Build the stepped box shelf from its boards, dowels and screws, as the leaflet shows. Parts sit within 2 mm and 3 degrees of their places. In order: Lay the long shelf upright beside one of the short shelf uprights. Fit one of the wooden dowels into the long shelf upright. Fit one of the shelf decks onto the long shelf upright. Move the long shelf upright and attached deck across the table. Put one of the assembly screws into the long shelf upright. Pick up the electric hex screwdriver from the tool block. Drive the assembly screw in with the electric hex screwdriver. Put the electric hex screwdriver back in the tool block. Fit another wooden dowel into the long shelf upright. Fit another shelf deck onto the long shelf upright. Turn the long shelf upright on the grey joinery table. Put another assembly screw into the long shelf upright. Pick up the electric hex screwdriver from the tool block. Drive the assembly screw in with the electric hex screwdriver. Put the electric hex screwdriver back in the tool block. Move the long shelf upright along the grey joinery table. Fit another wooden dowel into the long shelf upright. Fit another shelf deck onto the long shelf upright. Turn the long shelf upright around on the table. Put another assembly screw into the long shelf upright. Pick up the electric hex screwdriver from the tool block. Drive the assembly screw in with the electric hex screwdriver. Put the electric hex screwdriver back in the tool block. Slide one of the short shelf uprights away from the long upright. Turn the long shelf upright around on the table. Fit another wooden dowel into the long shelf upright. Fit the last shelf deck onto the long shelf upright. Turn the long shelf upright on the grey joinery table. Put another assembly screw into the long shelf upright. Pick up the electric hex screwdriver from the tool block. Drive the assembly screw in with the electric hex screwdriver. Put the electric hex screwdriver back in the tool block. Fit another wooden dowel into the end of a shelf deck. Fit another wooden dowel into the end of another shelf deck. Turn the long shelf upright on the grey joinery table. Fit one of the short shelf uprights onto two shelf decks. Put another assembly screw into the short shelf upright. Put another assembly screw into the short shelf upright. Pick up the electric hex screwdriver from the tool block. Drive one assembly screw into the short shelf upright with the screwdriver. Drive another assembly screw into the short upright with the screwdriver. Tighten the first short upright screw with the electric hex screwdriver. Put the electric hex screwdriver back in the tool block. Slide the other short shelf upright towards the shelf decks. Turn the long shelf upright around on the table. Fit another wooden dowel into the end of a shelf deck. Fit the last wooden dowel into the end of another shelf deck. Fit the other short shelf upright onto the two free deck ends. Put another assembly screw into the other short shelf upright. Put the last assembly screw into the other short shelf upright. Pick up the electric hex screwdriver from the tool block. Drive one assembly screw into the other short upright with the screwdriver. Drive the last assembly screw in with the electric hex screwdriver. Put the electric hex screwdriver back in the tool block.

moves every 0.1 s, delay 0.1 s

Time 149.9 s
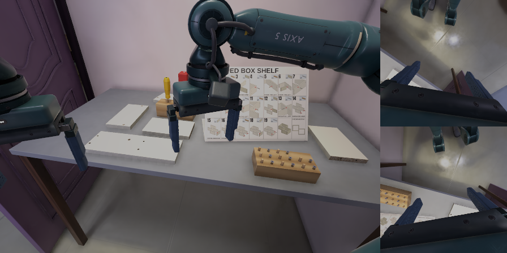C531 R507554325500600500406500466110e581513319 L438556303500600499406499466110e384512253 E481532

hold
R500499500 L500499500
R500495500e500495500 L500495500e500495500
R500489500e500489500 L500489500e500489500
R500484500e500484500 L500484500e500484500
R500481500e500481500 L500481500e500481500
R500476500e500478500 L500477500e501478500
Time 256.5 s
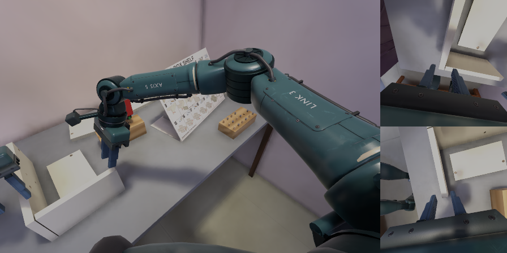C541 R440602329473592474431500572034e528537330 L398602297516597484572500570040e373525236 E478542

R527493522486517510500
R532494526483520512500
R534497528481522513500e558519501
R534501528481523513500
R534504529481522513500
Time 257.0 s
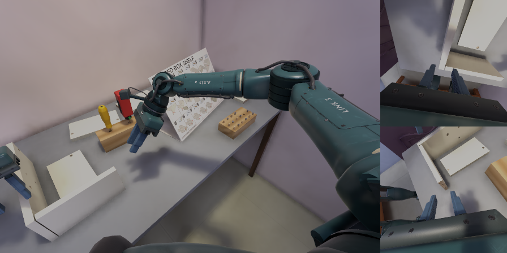C541 R456600342444574463459513590034e553544334 L398602297516597484572500570040e373525236 E478542

R533507529482521512500
R527509524486517510500
R519508517490512508500
R510504509494507504500
hold
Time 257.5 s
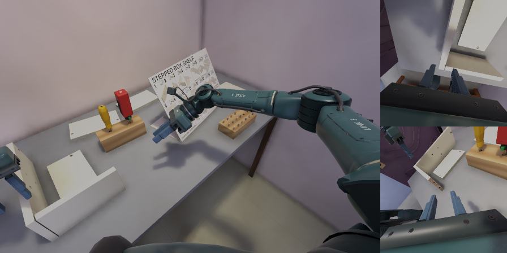C541 R470603355421552468484533593034e572556329 L398602297516597484572500570040e373525236 E478542

hold
hold
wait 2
L493494506498500498500
L486489512495500495500
L480491519492500492500
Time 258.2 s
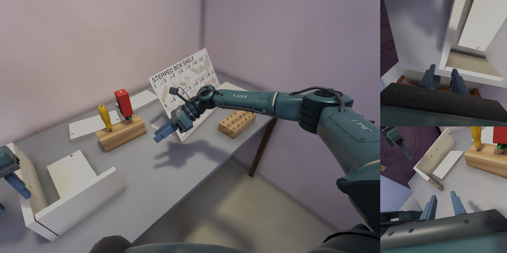C541 R470603355421552468484534593034e573557329 L397601298517597483572500570040e373525237 E478542

L477498522490500491500
L480504519491500492500
L486508513494500494500
L493506506
hold
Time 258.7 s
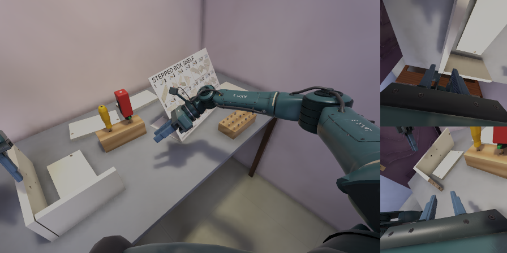C541 R470603355421552468485534593034e573557329 L386600307530590469572500570040e379531252 E478542

hold
hold
R500501500
hold
hold
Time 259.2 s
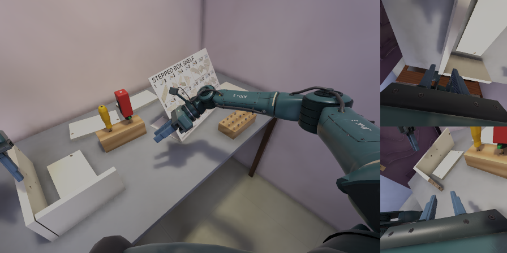C541 R470603355421552468484534593034e573557329 L386601308531590469572500570040e380531253 E478542

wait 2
L500512501498500499500
L500524503497500498500
L499532503497500499500
L499533502498500500500
L500534500
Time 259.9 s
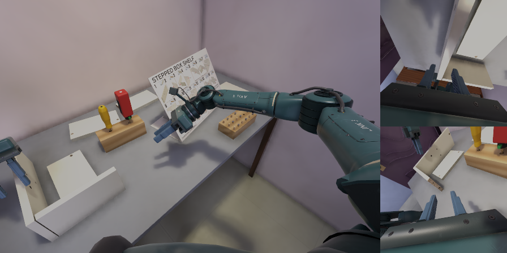C541 R470603355421552468484534593034e573557329 L386608308532589466572500570040e382537257 E478542

L500534500
L500530500
L500523501
L500512501
L500504500
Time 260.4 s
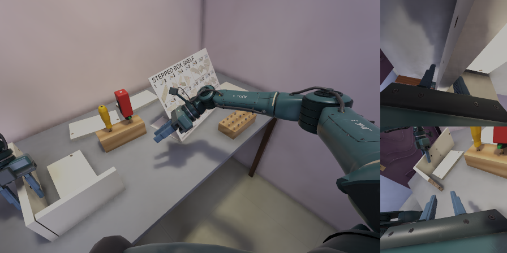C541 R470603355421552468484534593034e573557329 L386625308532588465572502570040e386547262 E478542

hold
hold
L500500500500500500460
hold
hold
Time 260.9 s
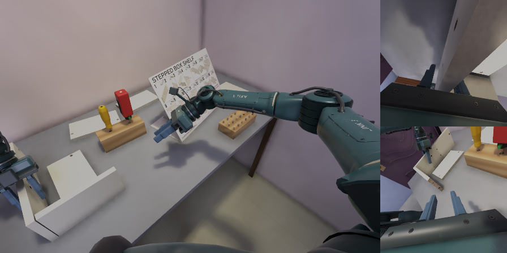C541 R470603355421552468484533593034e573557329 L386627309532588465572502570040e386547262 E478542

hold
hold
hold
hold
hold
L499488500501500501500
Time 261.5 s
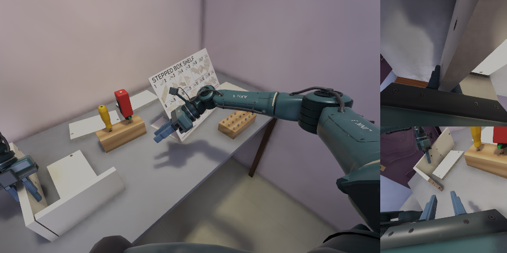C541 R470603355421552468484534593034e573557329 L386627309532588466572501570018e386547262 E478542

L501477501502500501500
L509471504503500501500
L518473505503500499500
L530482506502500499500
L539492507e502490504
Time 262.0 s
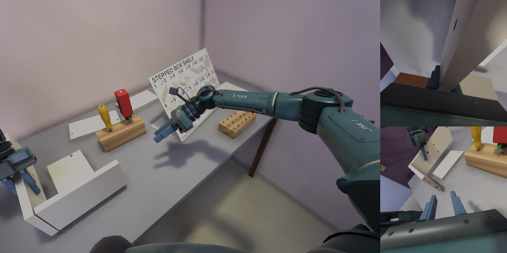C541 R470603355421552468484534593034e573557329 L391617310530590468571501570018e383540258 E478542

L544497508e506494509
L544497508e507497510
L544497508e507499510
L544498508e509499512
L544498508e511499513
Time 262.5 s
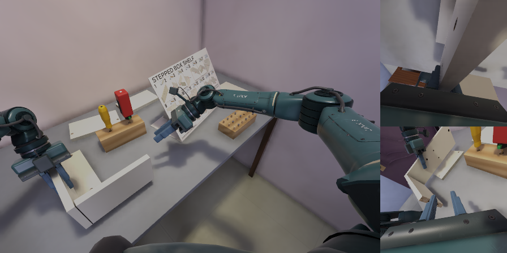C541 R470603355421552468484534593034e573557329 L412616313530590468571501570018e386538262 E478542

L544497508e512499514
L544497507e513500514
L543497507e515500515
L537497507e514500513
L528497505e511500510
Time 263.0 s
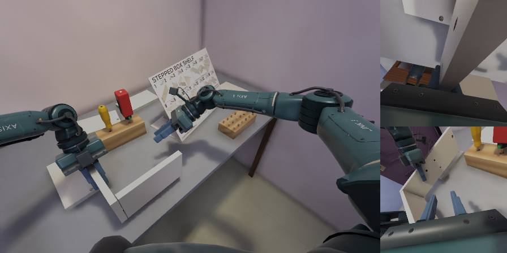C541 R470603355421552468484534593034e573557328 L438617318530590468571501570018e394538271 E478542

L515498503e506500506
L505498501e501499501
Le498499499
hold
L500499501502500498500
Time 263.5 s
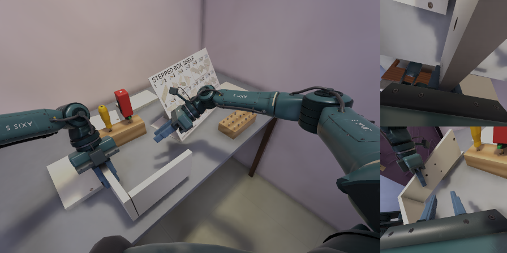C541 R470603355421552468484534593034e573557329 L443617319530590468572501570018e398538274 E478542

L500508501
L500518500
L500519500
L500514501
L500509501
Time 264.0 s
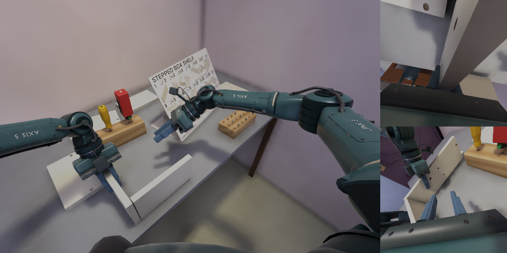C541 R470603355421552468484534593034e573557328 L443623319531590468572500570018e398542274 E478542

L500508500
hold
L500502500
hold
hold
L500500501
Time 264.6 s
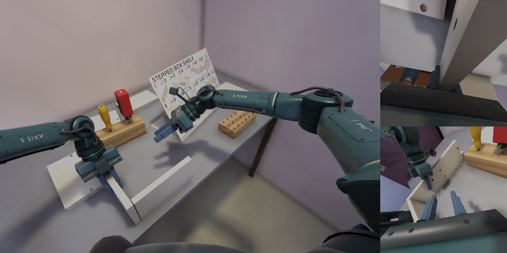C541 R470603355421552468484534593034e573557329 L443627319532589467572500570018e399545275 E478542

L500501501502500502522
hold
L500503500
hold
hold
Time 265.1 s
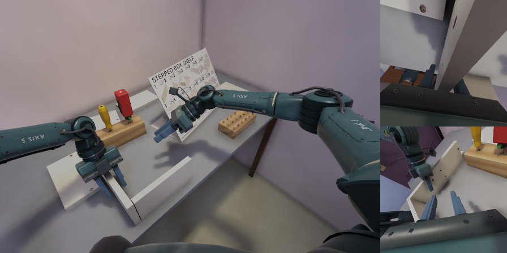C541 R470603355421552468484534593034e573557329 L443627319531590468572500570040e400544275 E478542

hold
L500497500
L500485500
L500471500
L500457500
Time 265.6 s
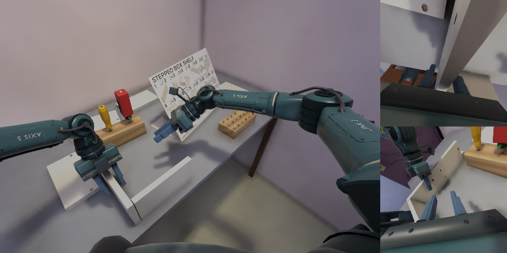C541 R470603355421552468484534593034e573557329 L443623319531590469571500570040e399543274 E478542

L499450499
L500456499e496472495
L500468499e499480498
L501483500
hold
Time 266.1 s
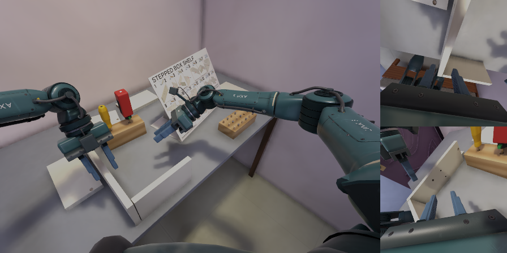C541 R470603355421552468484534593034e573557329 L443602319531590469571500570040e396530272 E478542

hold
hold
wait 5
B500499499
B500495493
L500500500 B500488485
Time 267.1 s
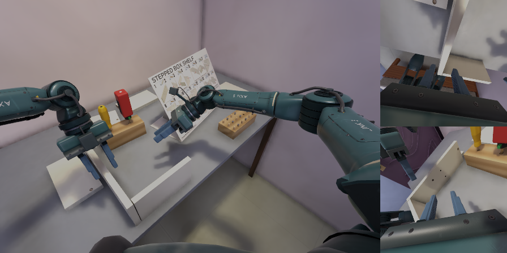C541 R470603355421552468484534593034e573557329 L443602319531590469571500570040e396529271 E478542

B501482477
B501476470
B501472464
B501468459
B501466456
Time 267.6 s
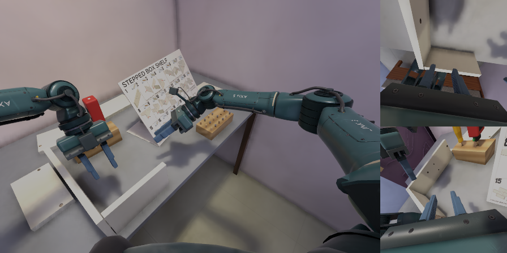C541 R470603355421552468485533593034e570557329 L443602319531590469572500570040e393529269 E478542

B501465455
B501465455
B501467457
B501470460
B501473465
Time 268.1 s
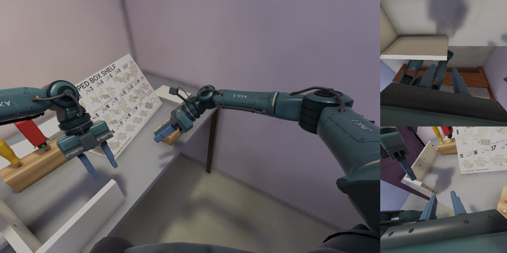C541 R470603355421552468484534593034e570557329 L443602319531590469572500570040e393529269 E478542

B501478471
B501483478
B501490486
B500496494
hold
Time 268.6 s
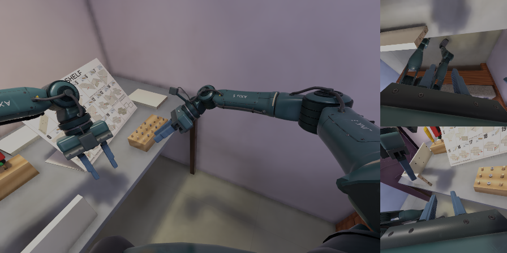C541 R470603355421552468484534593034e572557329 L443602319530590469572500570040e395529271 E478542

hold
hold
hold
L499492511508502503483
L497485523516505506500
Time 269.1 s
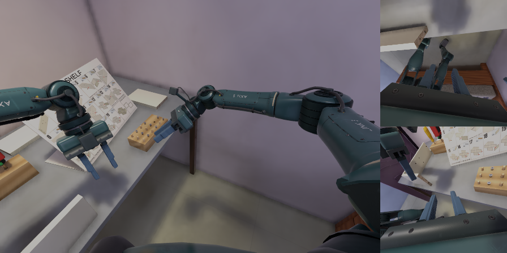C541 R470603355421552468484534593034e573557329 L443602319530590470572499570040e396529272 E478542

L495484536523508508500
L494488546527510509500
L494496553529512510500
L495505557529513511500
L497515559528514511500
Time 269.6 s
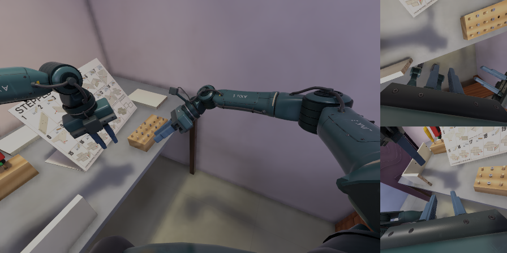C541 R470603355421552468484533593034e573557329 L440596339514599506583485554023e398522272 E478542

L500521560527515511500
L504525558526516512500
L507528555525516512500
L511529553524516512500e529527517
Re500500500 L515529548522517512500e534530517
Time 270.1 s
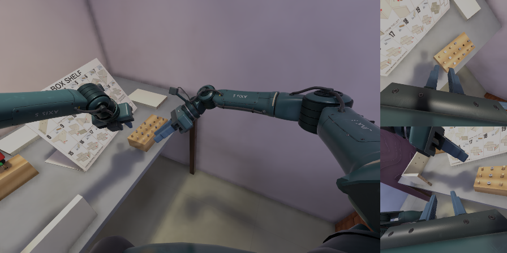C541 R470603355421552468485533593034e573557329 L442608373502585553598487517023e409532281 E478542

L517524537518515510500
L514518526513511508500
L507509514507505505500
L502504504
L500501501501500500500
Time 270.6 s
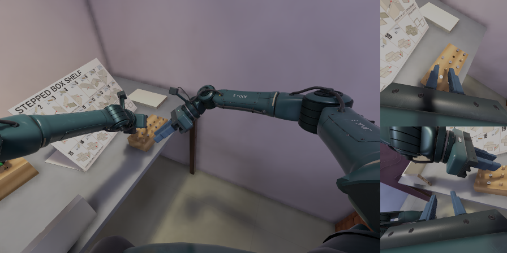C541 R470603355421552468484534593034e573557329 L448617388503571570600500495023e422544287 E478542

hold
hold
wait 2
L499500500
hold
L499501500
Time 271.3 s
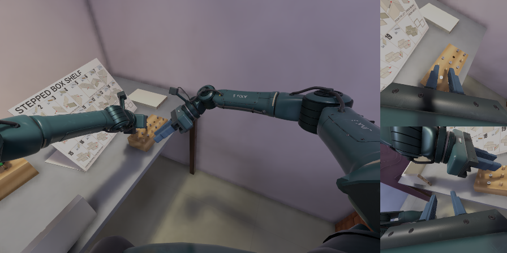C541 R470603355421552468484534593034e573557329 L448618388503570571600501495023e423545287 E478542

hold
hold
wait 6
L501510499
L502520498499500500500e503519498
L502522498e504521498
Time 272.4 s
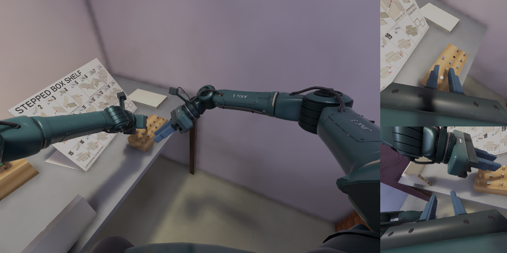C541 R470603355421552468484533593034e573557329 L448619388503570571600500495023e423546287 E478542

L500517499
L500514499
L499513499
L500508500
hold
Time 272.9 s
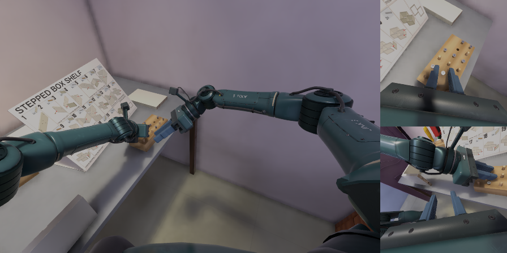C541 R470603355421552468484533593034e573557329 L448629387503571570600500495023e425554286 E478542

hold
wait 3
L500499501
hold
hold
hold
